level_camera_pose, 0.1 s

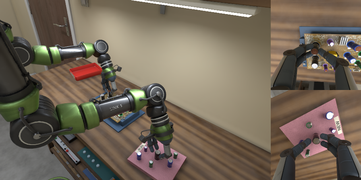R 89 577 442, -3 100 4, -54 -5 84, 24, tips 0 -21 145, 12 20 146, -12 20 146. L -137 563 823, -3 100 4, 67 5 -74, 11, tips 0 14 144, 12 -15 146, -12 -14 146. Base. Camera 1415, 0 56 83, 100 -1 0
R522644360497600504446495584024t500500500i500500500m500500500 L466641456497600504567505426011t500500500i500500500m500500500 B500500500

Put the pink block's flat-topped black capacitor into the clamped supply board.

R522645360497600504446495584024t500501500 L466639456497600504567505426000t500472484i500524488m500523489
